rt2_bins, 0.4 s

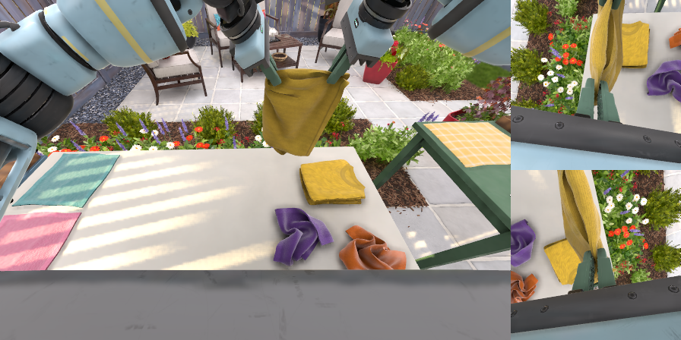R 584 -180 1184, 34 17 -92, 94 0 35, 7. L 582 -46 1181, 28 -53 -80, -94 2 -34, 7. Base. Head 0 52. Camera 161 1 1363, 62 0 -78, 0 -100 0

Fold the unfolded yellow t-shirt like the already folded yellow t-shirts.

0 128 128 128 128 128 128 242 128 128 128 128 128 128 245 128 184 128 128 128
